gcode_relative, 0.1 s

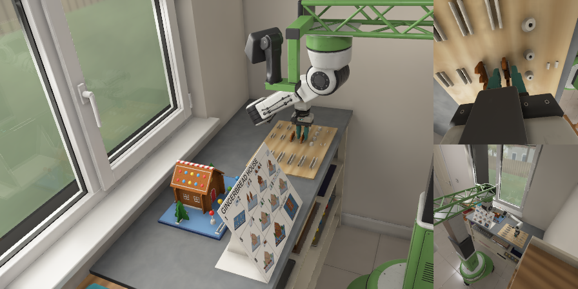R 538 -407 37, 0 0 -100, -100 -1 0, 26. Base. Camera 37 1234 1052, 45 -73 -52, -88 -46 -11

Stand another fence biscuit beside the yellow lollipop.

G91 G1 X0.3 Y-0.4 Z-0.6 A0.0 B0.0 C0.0 S0.0
